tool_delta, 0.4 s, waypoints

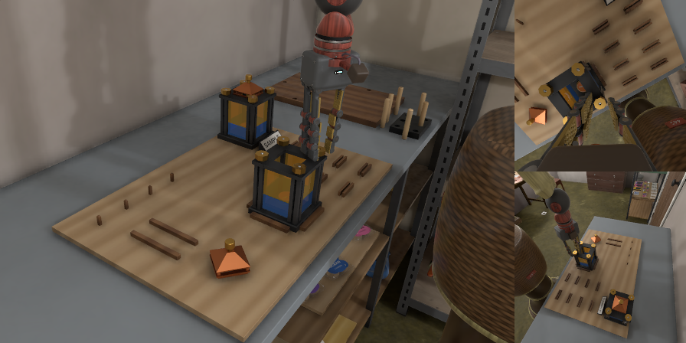R 139 387 783, 1 100 0, 88 -1 47, 33. Camera 546, 2 50 87, 100 -5 0

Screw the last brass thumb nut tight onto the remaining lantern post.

R500500499500500393500
